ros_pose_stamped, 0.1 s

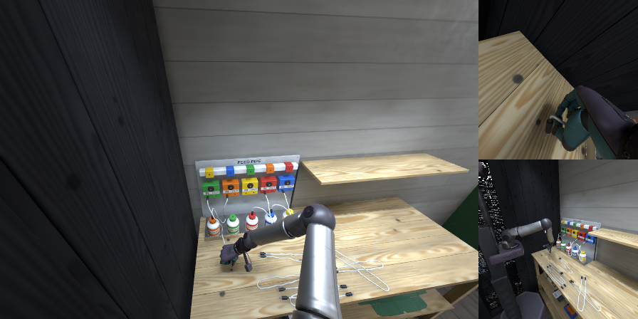R 525 136 42, 17 0 -98, 1 100 0, 0, tips 16 39 105, 20 47 107, 6 45 62, -10 43 55, -22 42 50. Base. Camera 33 142 929, 87 -11 -47, -13 -99 0
pose: {position: {x: 0.5251, y: 0.1357, z: 0.0420}, orientation: {x: 0.005, y: 0.996, z: -0.002, w: 0.087}}
gripper: {position: 0.0000}
thumb: {thumb_x: 0.0164, thumb_y: 0.0386, thumb_z: 0.1050}
index: {index_x: 0.0197, index_y: 0.0474, index_z: 0.1072}
middle: {middle_x: 0.0064, middle_y: 0.0454, middle_z: 0.0623}
ring: {ring_x: -0.0102, ring_y: 0.0429, ring_z: 0.0552}
little: {little_x: -0.0218, little_y: 0.0422, little_z: 0.0503}
base: {forward: 0.0000, left: 0.0000, turn_left: 0.000}

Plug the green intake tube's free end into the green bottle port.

pose: {position: {x: 0.5230, y: 0.1354, z: 0.0203}, orientation: {x: 0.005, y: 0.996, z: -0.001, w: 0.087}}
thumb: {thumb_x: 0.0204, thumb_y: 0.0576, thumb_z: 0.0921}
index: {index_x: 0.0247, index_y: 0.0294, index_z: 0.0903}
middle: {middle_x: 0.0063, middle_y: 0.0453, middle_z: 0.0632}
ring: {ring_x: -0.0107, ring_y: 0.0425, ring_z: 0.0556}
little: {little_x: -0.0221, little_y: 0.0421, little_z: 0.0501}
base: {forward: -0.0001, left: 0.0000, turn_left: -0.001}
